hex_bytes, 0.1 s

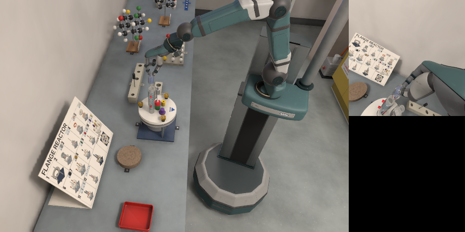R -60 775 948, -12 97 -20, -97 -7 22, 0, tips 15 37 124, 16 56 125, 7 45 63. Base. Camera 1173, 4 74 67, 100 -5 0

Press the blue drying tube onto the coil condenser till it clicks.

800800800800800800FFF8007F380D80080D800801808812800800800
